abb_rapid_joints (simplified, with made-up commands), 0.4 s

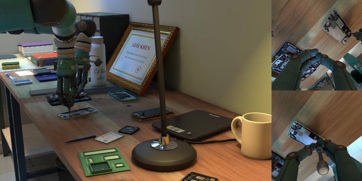R joints 117 52 -92 100 95 -74 -154, 502 -83 57, 0 0 -100, -69 -73 0, 3, tips 0 -9 145, 12 9 146, -12 13 146. L joints 107 35 -73 60 -77 93 -90, 562 49 56, -29 -12 -95, -70 -65 29, 0, tips 0 6 145, 12 -4 146, -12 -3 146. Torso joints 382. Base. Camera 172 -1256 391, 43 87 -25, 90 -45 -2
T_ROB_R: MoveAbsJ [116.6,51.8,-91.6,100.5,94.9,-74.0,-153.9], v10, fine, tool0;
T_ROB_R: g_MoveTo 3.1;
T_ROB_R: Set_thumb [0.0,-9.1,145.0];
T_ROB_R: Set_index [11.5,9.0,145.8];
T_ROB_R: Set_middle [-11.5,13.2,145.5];
T_ROB_L: MoveAbsJ [106.7,35.0,-73.2,59.6,-77.2,92.7,-90.5], v10, fine, tool0;
T_ROB_L: g_MoveTo 0.0;
T_ROB_L: Set_thumb [0.0,5.7,145.1];
T_ROB_L: Set_index [11.5,-3.9,146.2];
T_ROB_L: Set_middle [-11.5,-3.2,146.3];
Set_torso [381.7];
Set_base [0.0,0.0,0.0];

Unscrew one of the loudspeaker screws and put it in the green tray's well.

T_ROB_R: MoveAbsJ [116.5,51.9,-91.6,100.7,94.8,-73.9,-153.8], v10, fine, tool0;
T_ROB_R: g_MoveTo 0.0;
T_ROB_R: Set_thumb [0.0,4.9,138.0];
T_ROB_R: Set_index [11.5,4.0,143.9];
T_ROB_R: Set_middle [-11.5,-4.8,137.5];
T_ROB_L: Set_thumb [0.0,3.9,144.4];
T_ROB_L: Set_index [11.5,-2.4,145.4];
T_ROB_L: Set_middle [-11.5,-1.6,145.9];
Set_base [0.2,0.0,0.0];
